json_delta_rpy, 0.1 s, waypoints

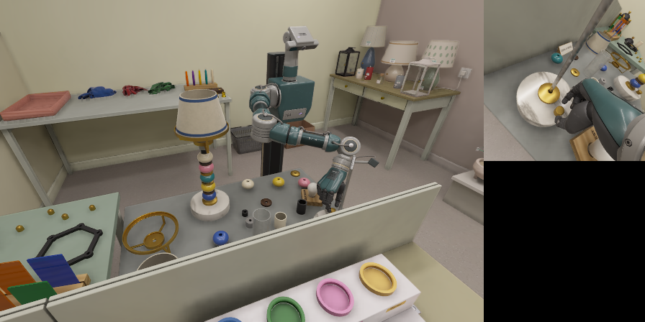R 672 -110 67, 17 6 -98, 35 -94 1, 17, tips 15 24 124, 15 70 125, 6 43 74, -10 40 66, -22 39 60. Base. Camera 1196 -613 659, -82 25 -52, 30 95 -1

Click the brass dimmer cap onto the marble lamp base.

{"arm": {"position": {"x": -0.2, "y": 0.4, "z": -13.5}, "rotation": {"roll": 0.5, "pitch": 0.5, "yaw": -0.2}, "thumb": {"thumb_x": 0.0, "thumb_y": 0.1, "thumb_z": 0.0}, "index": {"index_x": -0.2, "index_y": 0.2, "index_z": 0.0}, "middle": {"middle_x": -0.3, "middle_y": 0.0, "middle_z": -0.3}, "ring": {"ring_x": 0.0, "ring_y": 0.1, "ring_z": -0.8}, "little": {"little_x": 0.2, "little_y": 0.0, "little_z": 0.0}}, "base": {"forward": -0.2, "left": 0.2, "turn_left": 0.0}}
